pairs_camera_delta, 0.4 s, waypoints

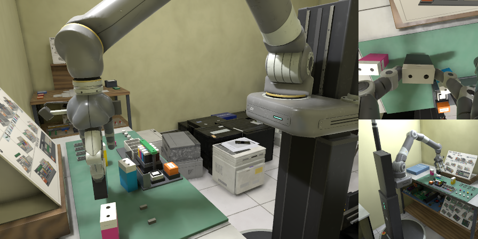R -193 108 573, 2 95 30, -27 -28 92, 49, tips 0 -37 175, 30 106 171, 0 35 178, -30 109 169. Camera 394, -3 -96 -28

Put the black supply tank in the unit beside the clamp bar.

position x=+19 y=-76 z=+82 rotation rx=+0.9 ry=+25.0 rz=+6.8 grip=-15 thumb thumb_x=+0 thumb_y=+36 thumb_z=-14 index index_x=+0 index_y=-8 index_z=+4 middle middle_x=+0 middle_y=-51 middle_z=-25 ring ring_x=+0 ring_y=-6 ring_z=+3
